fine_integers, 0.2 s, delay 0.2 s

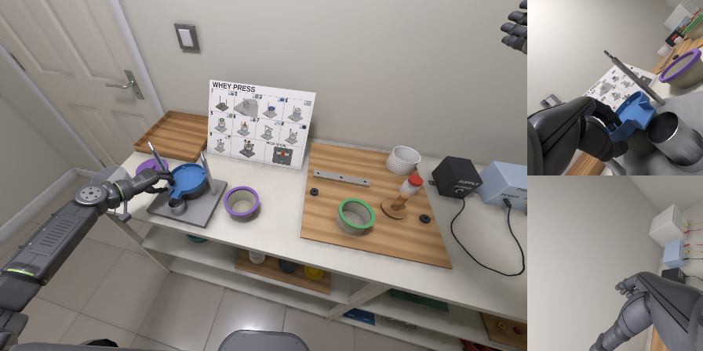R 518 -311 1444, 96 29 0, 28 -90 -33, 81, tips 13 -10 103, 18 89 104, 3 90 105, -11 90 102, -24 88 86. L 543 346 954, 47 -30 -83, -62 57 -55, 21, tips 13 -23 104, 20 -56 105, 5 -57 105, -9 -34 52, -18 -33 47. Base. Camera 131 5 1495, 66 3 -75, 5 -100 0
51821,-31071,144401,-19524,361,-18638,8060,1253,-1036,10329,1775,8900,10427,330,8963,10528,-1055,8991,10218,-2364,8786,8575,54310,34552,95434,-11368,24904,-6946,2050,1263,-2347,10438,2039,-5578,10505,548,-5736,10497,-852,-3375,5221,-1814,-3330,4742,0,0,0

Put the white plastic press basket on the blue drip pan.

51823,-31061,144407,-19512,360,-18647,8060,1252,-1034,10330,1776,8898,10428,329,8961,10529,-1056,8989,10218,-2364,8784,8576,54326,34528,98529,-11368,24905,-6945,2238,1264,-2156,10437,2037,-5588,10504,550,-5695,10497,-853,-3335,5461,-1797,-3298,5009,-2,-4,0
